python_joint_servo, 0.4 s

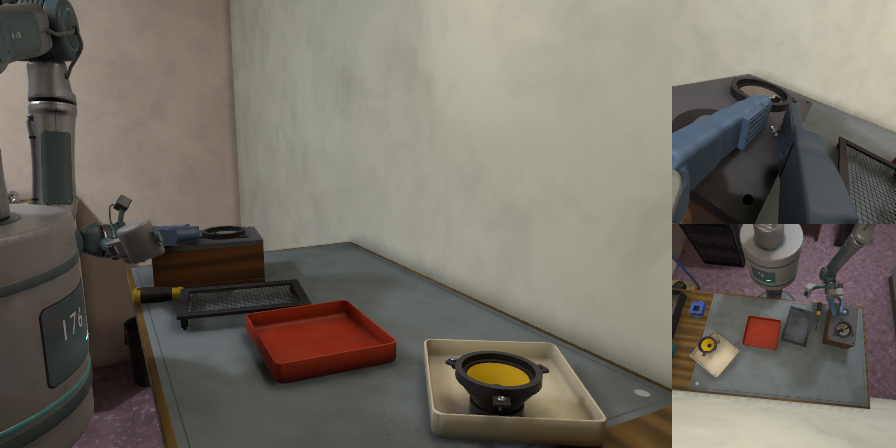R joints -88 71 121 -117 92 9, 269 462 913, 91 42 -6, 42 -91 4, 16. Torso joints 280. Base. Camera 365 -644 1140, 18 96 -19, 98 -19 -2
arm.servo_j([-1.534, 1.234, 2.117, -2.040, 1.611, 0.153])
arm.gripper.move(0.016)
torso.move(0.280)
base.move(0.000, 0.000, 0.000)

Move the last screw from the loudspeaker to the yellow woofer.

arm.servo_j([-1.532, 1.239, 2.114, -2.040, 1.618, 0.158])
arm.gripper.move(0.005)
